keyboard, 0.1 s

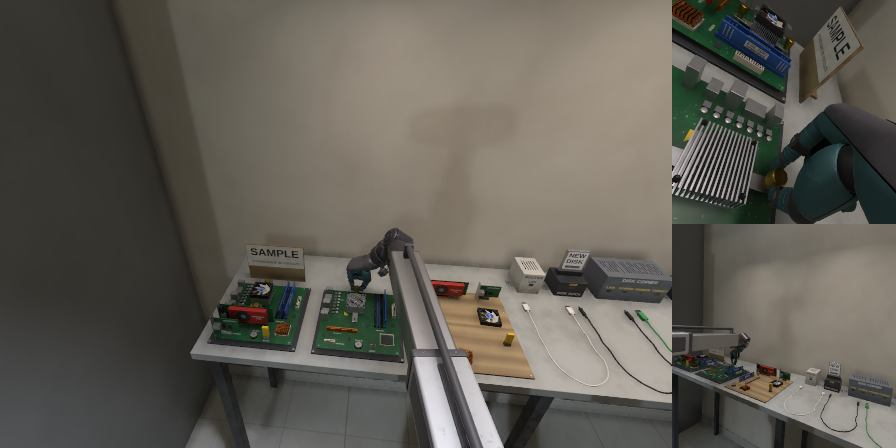R 71 736 808, -1 100 0, -92 -1 40, 0, tips 11 35 123, 22 60 122, 6 35 81, -8 30 74, -17 31 64. Base. Camera 782, 0 52 85, 100 0 0

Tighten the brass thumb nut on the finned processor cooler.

-
